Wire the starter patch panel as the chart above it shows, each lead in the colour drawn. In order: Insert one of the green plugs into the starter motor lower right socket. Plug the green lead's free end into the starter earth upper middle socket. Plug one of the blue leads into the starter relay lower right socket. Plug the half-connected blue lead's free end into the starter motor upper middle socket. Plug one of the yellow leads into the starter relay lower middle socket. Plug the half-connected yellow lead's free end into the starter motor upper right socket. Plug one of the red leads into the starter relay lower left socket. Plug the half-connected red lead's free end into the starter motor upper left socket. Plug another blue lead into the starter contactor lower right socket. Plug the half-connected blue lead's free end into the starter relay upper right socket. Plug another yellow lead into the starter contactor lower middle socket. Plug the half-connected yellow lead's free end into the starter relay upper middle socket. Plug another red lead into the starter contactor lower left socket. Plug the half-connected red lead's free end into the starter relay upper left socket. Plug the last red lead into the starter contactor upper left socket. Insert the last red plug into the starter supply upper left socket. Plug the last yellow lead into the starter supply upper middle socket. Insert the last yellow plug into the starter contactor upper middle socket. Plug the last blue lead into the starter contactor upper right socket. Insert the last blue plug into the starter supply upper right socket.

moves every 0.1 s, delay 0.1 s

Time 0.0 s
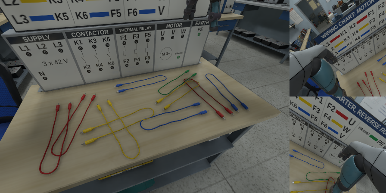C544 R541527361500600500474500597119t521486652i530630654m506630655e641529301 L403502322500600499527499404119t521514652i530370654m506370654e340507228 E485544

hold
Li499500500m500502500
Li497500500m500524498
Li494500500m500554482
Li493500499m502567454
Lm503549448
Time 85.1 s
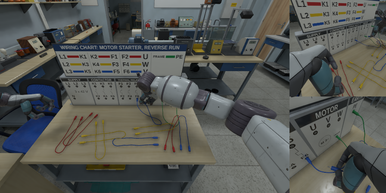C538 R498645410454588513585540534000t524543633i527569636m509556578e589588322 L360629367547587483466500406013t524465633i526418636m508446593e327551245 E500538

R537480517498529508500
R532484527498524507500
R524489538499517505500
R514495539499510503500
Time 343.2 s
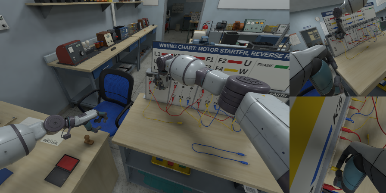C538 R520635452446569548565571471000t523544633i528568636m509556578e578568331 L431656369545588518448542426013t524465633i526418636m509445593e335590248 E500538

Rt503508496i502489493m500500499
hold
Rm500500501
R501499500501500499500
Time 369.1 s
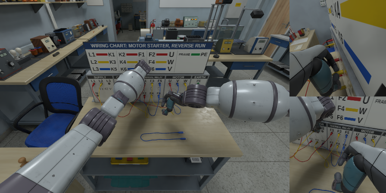C538 R523629378458591504509500600013t524535633i526582636m509554592e641556292 L460636449494593537600505505000t521455633i527431637m509444579e450600323 E500538

hold
hold
L500499501
L500499500
L500499499
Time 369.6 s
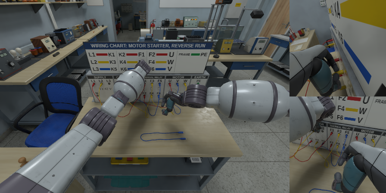C538 R523629378458591504509500600013t524535633i526582636m509554592e641556292 L460636449494593537600505505000t521455633i527431637m509444579e450600323 E500538

R500499500 L500499498
hold
hold
hold
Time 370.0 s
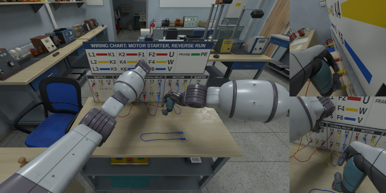C538 R523629378458591504509500600013t524535633i526582636m509554592e641555292 L460636448494593537600505505000t522455633i527431637m509444579e450601323 E500538

R512500498 L500499499t503487493i503513492
R525500496 L500499500t500499499i500501499
R543500494 L500498499t500501500i499500500
R554500492 L501496497t500501500i499499500
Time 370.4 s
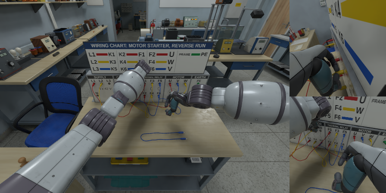C538 R533629377458591504509500600013t524535633i526582636m509554592e647555285 L460636448494593537600505505000t522456633i527430637m509444579e450601323 E500538

R562500491e530492453 L501492489t500501500i499499500
R564500491e527491452 L503486478t500501500i500499500
R564499491e524492452 L507483462500502500500t500505500i499496499m500500501
R564500491e521494453 L514485449500505500500t501508500i499492499m500501506
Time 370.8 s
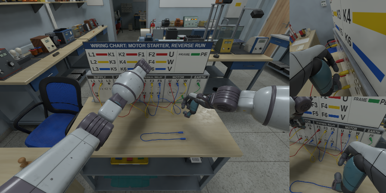C538 R559629373458591504509500600013t524535633i526582636m509554592e658552265 L461631440494593537600505504001t522458633i527428637m509444579e445608319 E500538

R564501491e519496453 L523497445499511500500t502509500i499490499m500500507
R563500491e515498456 L531505450499518500500t502506500i499493499m500500507
R558499493e512498461 L537512459498524500500t502502500m500500507
R551501493500500500500e508499469 L539518467498528500500m500501506
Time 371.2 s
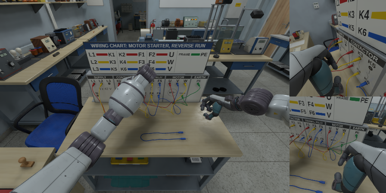C538 R582629370457590504509500600013t524535633i526582636m509554592e664551251 L471631421501593538599505485014t524466633i526419636m509444586e438622311 E500538

R538501495 L541520474498530500500t500499500m500501505
R526500497 L541520477498530500500e483518481
R513501499 L543521477498530499500e484515483
R505501500 L542521477498530499500m500500501e484514484
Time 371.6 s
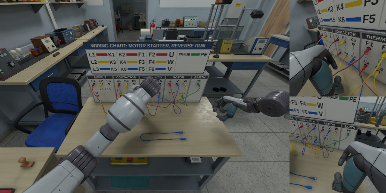C538 R597629367457590504509500600013t524535633i526582636m509554592e666551239 L491640408517594530581504441013t524465633i526418636m509445592e429633299 E500538

L543519477498531499500e486511486
L543521477498531500500e487509488
L544520478499531500500e489506491
L544520478499531500500e490504493
